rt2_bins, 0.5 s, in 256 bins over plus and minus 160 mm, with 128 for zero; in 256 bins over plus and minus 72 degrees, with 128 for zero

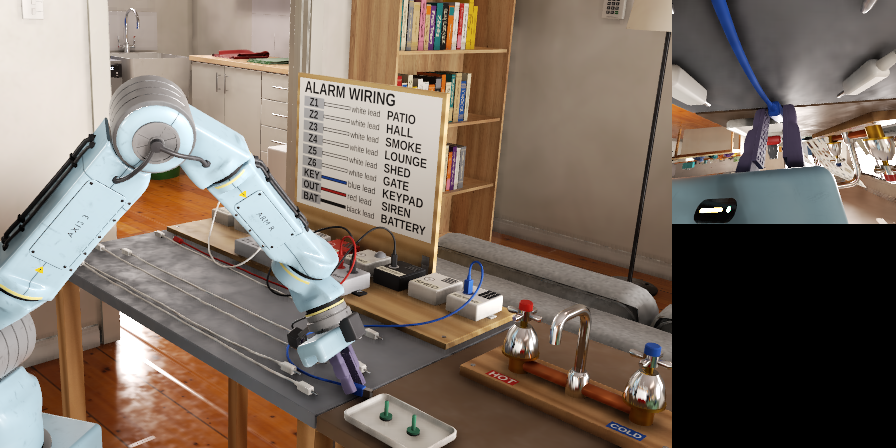R 266 -490 798, -13 -49 -86, 97 -25 0, 17. Base. Camera -759 -726 1344, 93 25 -28, 27 -96 4

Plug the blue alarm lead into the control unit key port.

0 128 128 128 128 128 128 255 128 128 128
